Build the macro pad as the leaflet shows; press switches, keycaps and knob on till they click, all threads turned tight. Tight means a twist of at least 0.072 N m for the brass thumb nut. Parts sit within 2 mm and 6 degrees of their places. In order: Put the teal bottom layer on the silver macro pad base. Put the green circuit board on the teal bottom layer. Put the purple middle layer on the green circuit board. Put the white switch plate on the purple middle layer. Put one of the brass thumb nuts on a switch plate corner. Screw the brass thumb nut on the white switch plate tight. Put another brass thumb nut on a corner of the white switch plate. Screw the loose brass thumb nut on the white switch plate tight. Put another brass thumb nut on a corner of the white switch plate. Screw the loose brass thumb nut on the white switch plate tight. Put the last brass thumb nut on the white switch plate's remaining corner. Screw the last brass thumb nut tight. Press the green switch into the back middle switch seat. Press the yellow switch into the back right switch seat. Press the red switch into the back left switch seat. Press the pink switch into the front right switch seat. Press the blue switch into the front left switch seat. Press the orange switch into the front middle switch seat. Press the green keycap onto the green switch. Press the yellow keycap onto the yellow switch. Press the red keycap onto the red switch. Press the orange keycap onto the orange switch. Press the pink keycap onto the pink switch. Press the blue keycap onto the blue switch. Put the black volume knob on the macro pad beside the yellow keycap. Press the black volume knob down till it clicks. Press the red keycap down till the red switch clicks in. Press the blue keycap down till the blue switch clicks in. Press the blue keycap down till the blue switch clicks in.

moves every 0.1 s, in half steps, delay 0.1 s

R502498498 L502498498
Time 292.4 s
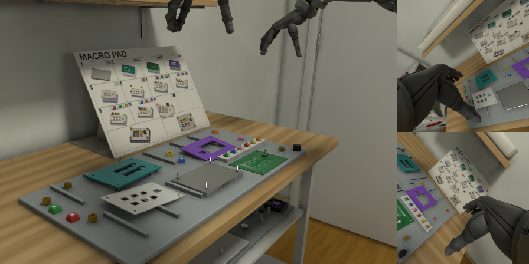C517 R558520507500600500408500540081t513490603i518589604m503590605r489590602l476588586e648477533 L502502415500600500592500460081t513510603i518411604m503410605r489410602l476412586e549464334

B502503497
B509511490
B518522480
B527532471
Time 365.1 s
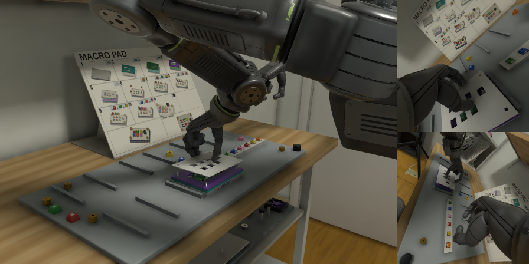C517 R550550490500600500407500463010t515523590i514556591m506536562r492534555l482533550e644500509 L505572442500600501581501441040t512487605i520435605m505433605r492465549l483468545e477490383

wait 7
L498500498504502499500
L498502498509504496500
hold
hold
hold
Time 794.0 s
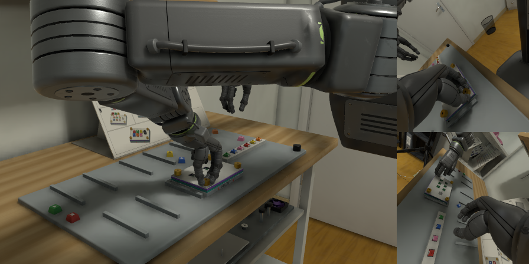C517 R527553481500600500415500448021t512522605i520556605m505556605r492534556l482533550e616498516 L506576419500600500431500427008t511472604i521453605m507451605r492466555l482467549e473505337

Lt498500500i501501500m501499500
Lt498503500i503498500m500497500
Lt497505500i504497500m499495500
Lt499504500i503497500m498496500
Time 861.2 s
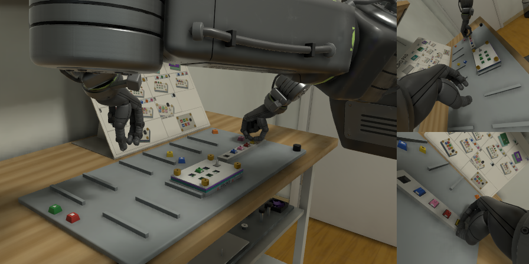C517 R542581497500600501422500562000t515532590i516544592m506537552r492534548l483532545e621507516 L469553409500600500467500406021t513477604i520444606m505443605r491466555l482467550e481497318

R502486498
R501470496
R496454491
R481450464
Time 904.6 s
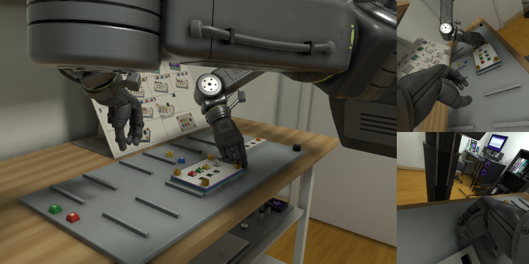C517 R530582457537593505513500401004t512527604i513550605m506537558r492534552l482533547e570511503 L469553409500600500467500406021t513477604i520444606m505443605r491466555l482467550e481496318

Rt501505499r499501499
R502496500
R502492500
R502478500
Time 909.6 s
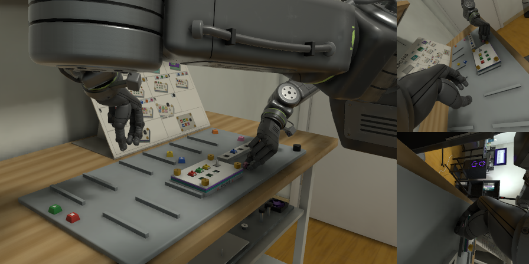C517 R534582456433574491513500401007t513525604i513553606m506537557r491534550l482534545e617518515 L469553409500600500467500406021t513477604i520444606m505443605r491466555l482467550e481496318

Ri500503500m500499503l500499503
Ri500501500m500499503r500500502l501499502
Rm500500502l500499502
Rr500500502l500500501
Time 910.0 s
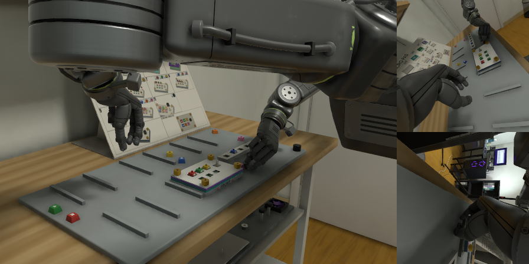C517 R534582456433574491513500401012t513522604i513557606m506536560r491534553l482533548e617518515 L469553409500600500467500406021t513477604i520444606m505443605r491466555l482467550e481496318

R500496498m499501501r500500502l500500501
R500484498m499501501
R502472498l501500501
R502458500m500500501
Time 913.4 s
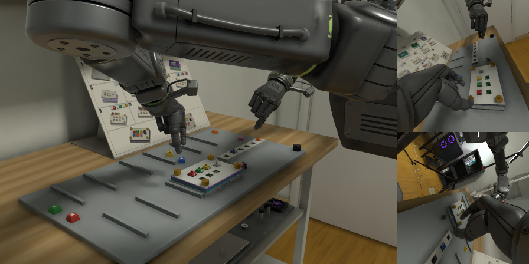C517 R540560470459591495464478409012t513522604i513557606m505536562r491534555l482533550e632507514 L495561429522597501486505401020t513483605i513439606m505463563r491466555l482467550e475495334

R529458561484570458500 L607530578500480471500t500497500
R527458560486572458500 L605530580498480471500t500496499i500507499m500500499
R525460560492570460500 L605532578497480473500t500499500i500502500
R523462558495568462500 L603532577495480473500t500498500
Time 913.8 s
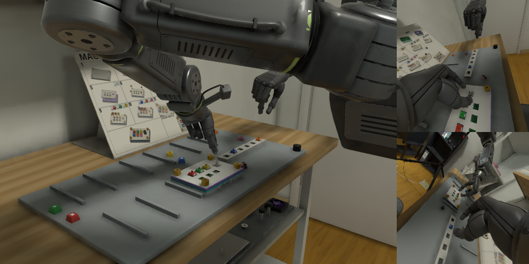C517 R546553481481598498426484435012t513522604i513557606m505536562r491534555l482533550e641504511 L513566443538593503498504400012t513478604i513445605m505463562r491466555l482467550e471495353

R519474547500556469500 L590532569497482475500
R514488531500542478500 L574534557498484479500t500499500m500500501
R509498516501524486500 L550536538498488487500
R505500507502512492500 L527536520
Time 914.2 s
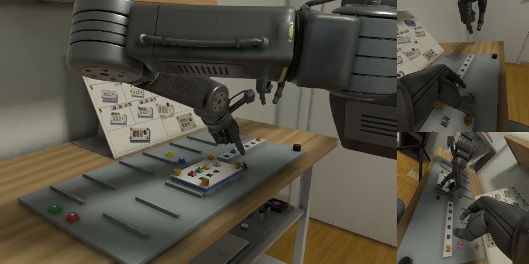C517 R550549489498600499408498461012t513522604i513557606m505536562r491534555l482533550e644503509 L528572454550587504508500400011t513477605i513444606m505463562r491466555l482467550e471505368

R502500500 L509526506
hold
hold
hold
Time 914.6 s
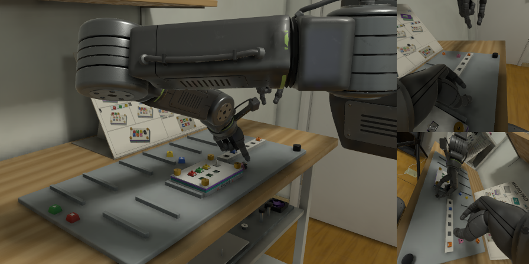C517 R550550489501600500406500465012t513522604i513557606m505536562r491534555l482533550e644502509 L530576456551586505510500401011t513477604i513444606m505463563r491466555l482467550e472513371

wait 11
L499500496
R499498496
hold
hold
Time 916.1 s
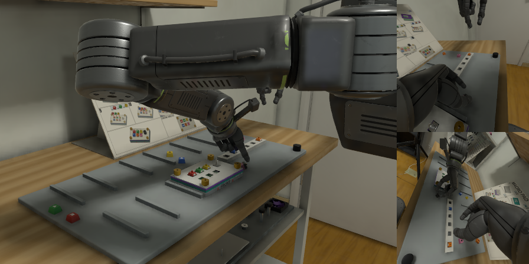C517 R550550489501600500407500464012t513522604i513557606m505536562r491534555l482533550e644502509 L530576456551586505510500401011t513477604i513444606m505463563r491466555l482467550e472513371

hold
L500508498498502498500
L501516496496502497500
L501524496
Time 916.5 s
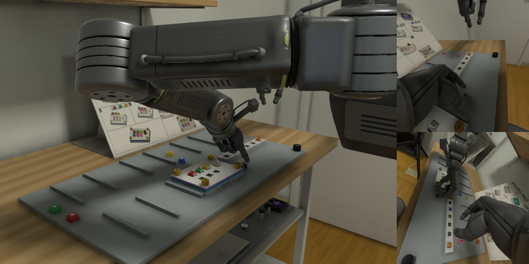C517 R550550489501600500407500464012t513522604i513557606m505536562r491534555l482533550e644502510 L530577456551586504510499400011t513477604i513444606m505463563r491466555l482467550e472513371

L501526496496502499500
L500524498
L500518498
hold
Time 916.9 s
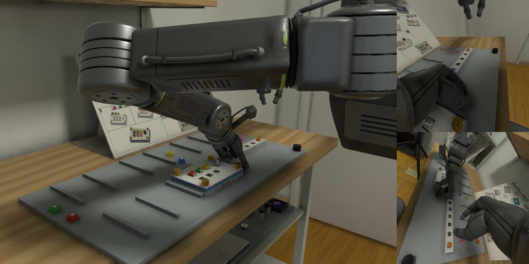C517 R550550489501600500407500464012t513522604i513557606m505536562r491534555l482533550e644502510 L530581455552585502509497400011t513477604i513444606m505463563r491466555l482467550e472514373

hold
Li500499499
hold
Li499499499
hold
Lt500495500i500503500
hold
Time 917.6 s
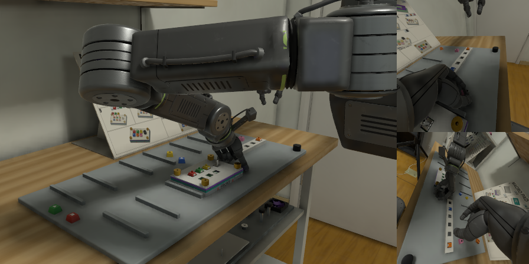C517 R550550489501600500407500464012t513522604i513557606m505536562r491534555l482533550e644502510 L530582455552585502509497400011t513477604i513444605m505463563r491466555l482467550e472515373

Lt500495500
Lt500495500i500504500
Lt500496500
Lt500496500i500504500
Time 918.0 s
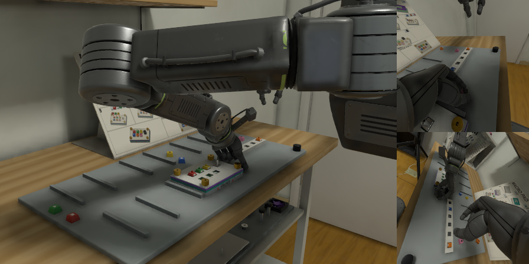C517 R550550489501600500407500464012t513522604i513557606m505536562r491534555l482533550e644502510 L530582456552585502509497400005t513472605i513445605m505463563r491466555l482467550e472515373

Lt500499500i500506500
Lt500497499i500504499
Lt500495498i500506498m500500498r500500498l500500499
Li501506498m500500497l500500498
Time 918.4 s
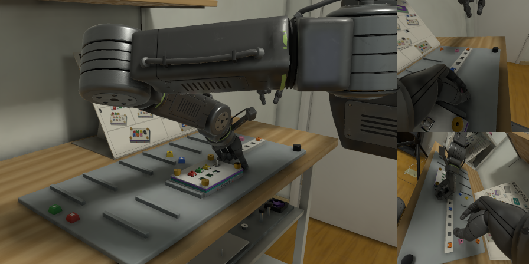C517 R550550489501600500407500464012t513522604i513557606m505536562r491534555l482533550e644502510 L530582456552585502509497400003t513470605i513446606m505463563r491466555l482467550e472515373

Lt500493498i501508498r500500497
Lm500500497l501500498
Lm500500497r500500498l501500498
Lr500499498
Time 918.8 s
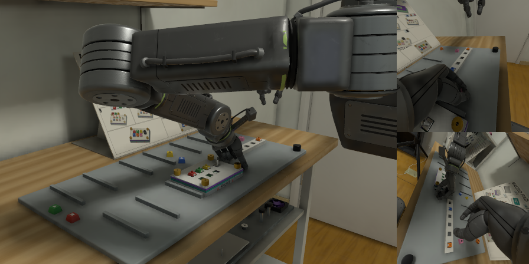C517 R550550489501600500407500464012t513522604i513557606m505536562r491534555l482533550e644502510 L530582456552585502509497400002t513469604i513446606m505463559r491466552l482467548e472515373

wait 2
L501496496
L501486496
L500466498t501495499i501506499m500500499l500499499
L502446498502500502500e498456502
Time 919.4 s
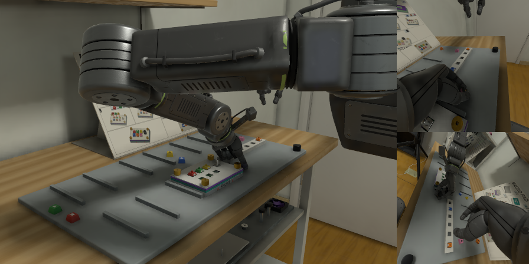C517 R550550489501600500407500464012t513522604i513557606m505536562r491534555l482533550e644502510 L530582455552585502509497400002t513469604i513447606m505463557r491465551l482467546e472514373

L508432502509506516500
L515432505516512534500
L524450511524518554500
L530474514529522569500
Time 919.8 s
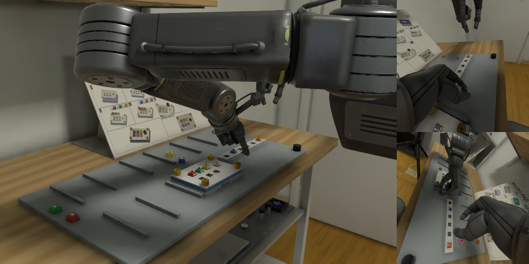C517 R550550489501600500407500464012t513522604i513557606m505536562r491534555l482533550e644502510 L531572456545589504506502400002t513469605i513447606m505463557r491465550l482466546e472508373

L535488519530524577500
L535494521529526579500e524502576
L537496521525526580500e531490590
L535498519523526582500e543480602
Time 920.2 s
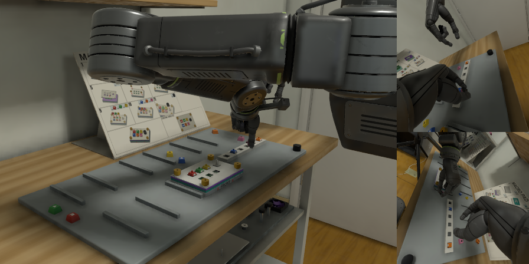C517 R550550489501600500407501464012t513522604i513557606m505536562r491534555l482533550e644502510 L535569459505599516488517402002t513469605i513447606m505463557r491465550l482466546e474509382

L535502517518526585500
L535504517514524586500
L533506517510522585500
L533512517506520583500t500494498i500507498e609452621
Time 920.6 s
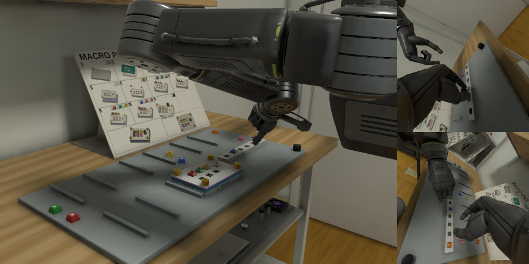C517 R550550489501600500407501464012t513522604i513557606m505536562r491534555l482533550e644502510 L539569464462587530464516408002t513469605i513447606m505463557r491465550l482466546e483505399

L524538511504514564500e615446610
L515566507502508541500e614462594
L506572503e576494558
L500558500e543514531
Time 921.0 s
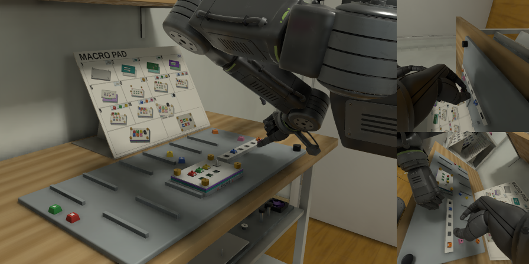C517 R550550489501600500407501464012t513522604i513557606m505536562r491534555l482533550e644502510 L542572466435566537452503412002t513469605i513447606m505463557r491465550l482466546e501499418

L499534496
L499514496500500500500
hold
hold
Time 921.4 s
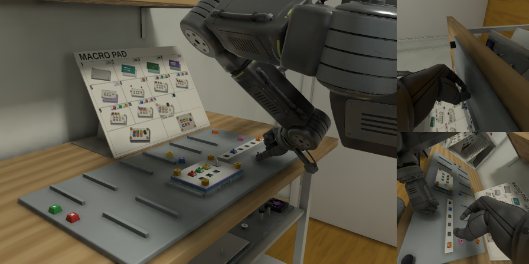C517 R550550489501600500407501464012t513522604i513557606m505536562r491534555l482533550e644502510 L542582467432563538451501413002t513469605i513447606m505463557r491465550l482466546e507501422

hold
hold
L500500498
L500504498
L503506496
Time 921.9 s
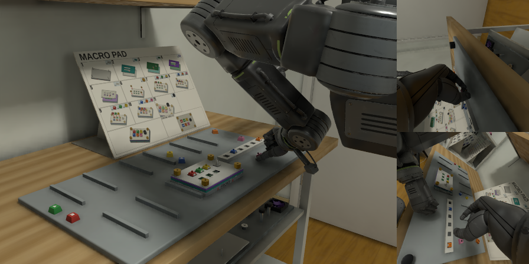C517 R550550489501600500407500464012t513522604i513557606m505536562r491534555l482533550e644502510 L543582467432563538451501413002t513469605i513447606m505463557r491465550l482466546e507501422

L501508496
L500506498
hold
L500498498
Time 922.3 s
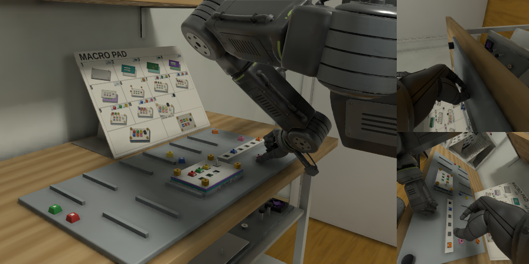C517 R550550489501600500407500464012t513522604i513557606m505536562r491534555l482533550e644502510 L543583467432563538451501413002t512469605i513447606m505463557r491465550l482466546e507502422

hold
hold
hold
hold
hold
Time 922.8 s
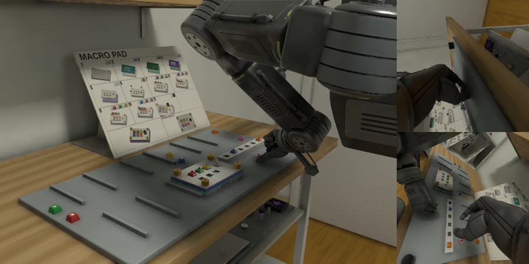C517 R550550489501600500407500464012t513522604i513557606m505536562r491534555l482533550e644502510 L543583467432563538451501413002t512469605i513447606m505463557r491465550l482466546e507502422

Lt501497499i501503499
Lt500499500i500501500
Lt500501500i500499500
Lt500502500i500498500
Lt500502500i500498500
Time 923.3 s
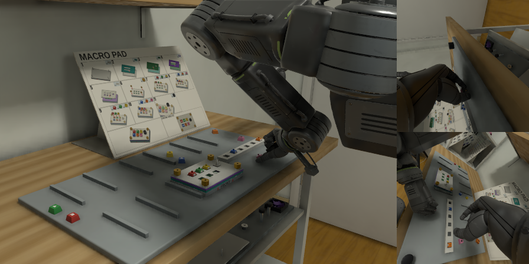C517 R550550489501600500407500464012t513522604i513557606m505536562r491534555l482533550e644502510 L543583467432563538451501413004t512470605i513446606m505463557r491465550l482466546e507502422

Lt500503500i500497500
Lt500507500i499494500m500500502r500500501l500500501
Lm500501503r500500502
Li500498500m500500504r500500503
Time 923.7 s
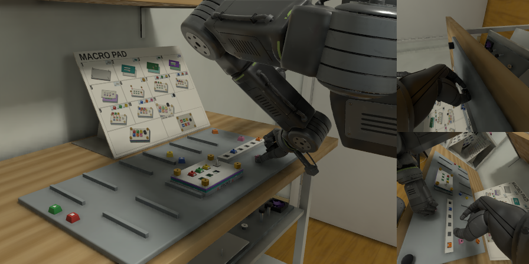C517 R550550489501600500407500464012t513522604i513557606m505536562r491534555l482533550e644502510 L543583467432563538451501413009t512474605i513443606m505463557r491465550l482466546e507502422

Li500502500m500501503l500500501
Lm500500502l500500501
Lm500500502r500500502l500500501
L500494498l500500501
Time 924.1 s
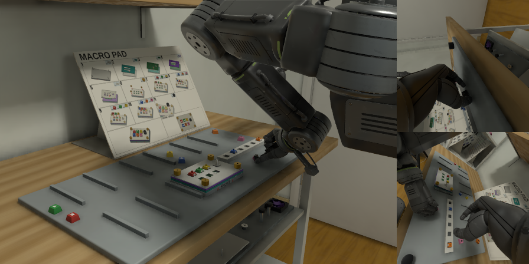C517 R550550489501600500407500464012t513522604i513557606m505536562r491534555l482533550e644502510 L543583467432563538451501413013t512478605i513441606m505464561r491465553l482466547e507502422

L500484498l500500501
L498472498r500501501l500500501
L499460496
L500458498
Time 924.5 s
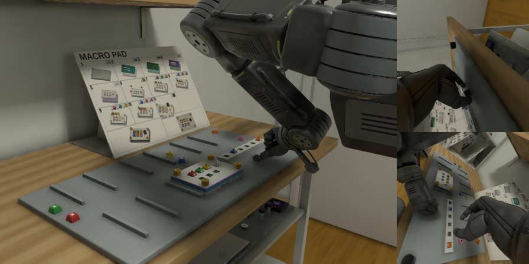C517 R550550489501600500407500464012t513522604i513557606m505536562r491534555l482533550e644502510 L543581467432563538451500413013t512478605i512442606m505464562r492466555l481466548e506500422

L500470498
Ll501501502
hold
Ll501501501
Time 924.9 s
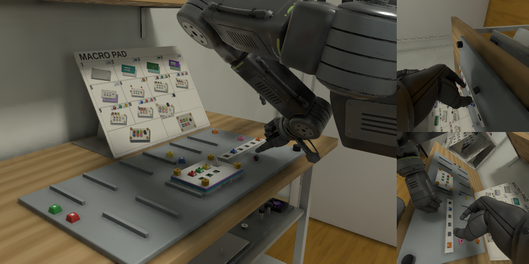C517 R550550489501600500407500464012t513522604i513557606m505536562r491534555l482533550e644502510 L543575467432563538451500413013t512478605i512442606m505464562r492466555l482466549e505496421

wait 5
R514498503500504500500 L500480498498500498500t500499500i500502500e484494489
R529496510500508500500 L498466500494500491500e463496472
R555494521500512500500 L494464501483500472500e422514440
R574494529500518500500 L489474504472500454500e404538418
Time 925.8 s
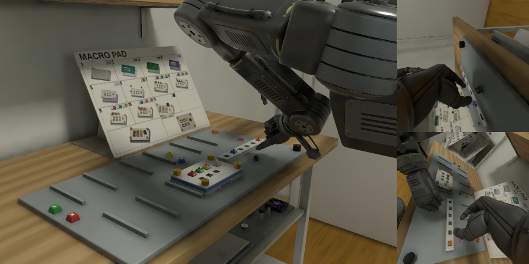C517 R552550490500600500406500466012t513522604i513557606m505536562r491534555l482533550e646503509 L543573467433565537451500413012t512478605i513443606m505464562r492466555l482467550e503496419

R590494538500522500500 L482488507465500438500
R600492542500524500500 L480496510463500430500
R602494542502524498500 L482502511462500425500
R596496539500522498500 L484504511460500425500
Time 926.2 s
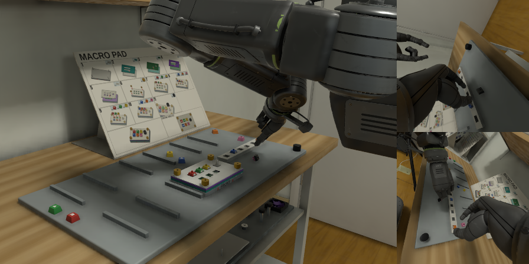C517 R565549496499600499403499478012t513522604i513557606m505536562r491534555l482533550e662509498 L541571468457588522451498413011t512477605i513444606m505464562r492466555l482467550e488500406

R575504531500518498500 L482506511460500425500e473490460
R551508520500512498500 L479506512460500423500e479516469
R527508509 L478508516462498423500e479566471
L480508517464498424500
